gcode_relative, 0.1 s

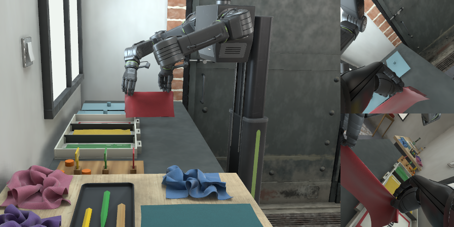R 428 -144 161, 13 -1 -99, 18 98 1, 0, tips 14 33 104, 17 48 104, 4 41 107, -10 40 102, -23 41 92. L 253 -118 179, -4 -1 -100, 13 99 -2, 0, tips 11 -35 105, 20 -42 105, 3 -43 106, -11 -38 102, -23 -40 92. Base. Camera 705 1534 501, -26 -93 -25, -96 26 3

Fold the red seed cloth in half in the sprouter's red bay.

T1 G91 G1 X12.5 Y0.8 Z-0.2 A-0.1 B-0.6 C0.0 S0.0
T2 G91 G1 X13.2 Y2.0 Z0.0 A0.0 B-0.1 C0.3 S0.0
